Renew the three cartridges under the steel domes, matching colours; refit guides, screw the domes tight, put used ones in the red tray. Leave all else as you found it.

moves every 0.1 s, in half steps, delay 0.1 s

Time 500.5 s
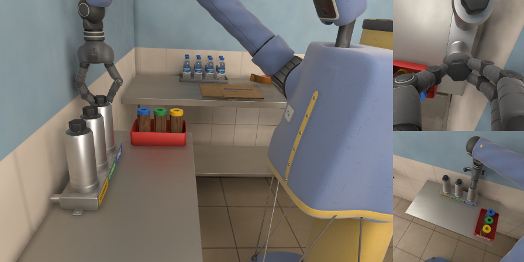C523 R423569482501600500402501480034t500469676i515526678m485526678e493467566

R526446497501490502500t500496499i500506500m500506500e529470501
R550450501500480500500t500497500m500506500e533472516
R571456504500474500500e541474529
R588460504500470500500t500496500i500505500m500506500e543476536
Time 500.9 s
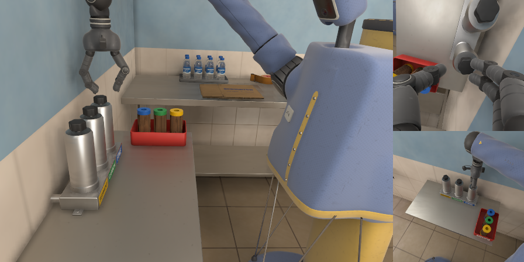C523 R430559483500600500404500470044t500466676i515532678m485532678e500460566

R594466504499468498500t500488500i500513500m500513500e543478538
R594468502499468498500e543480536
R579474500499474498500e534486528
R560482501501482498500
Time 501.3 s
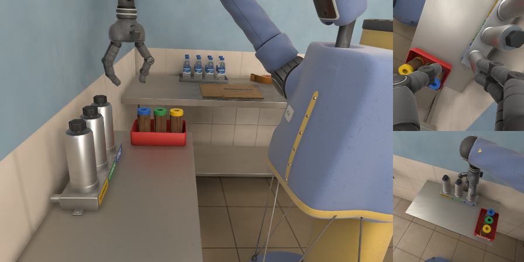C523 R450552484499600500414499449066t500455676i515543678m485543678e510454575

R533490500501490498500
hold
hold
hold
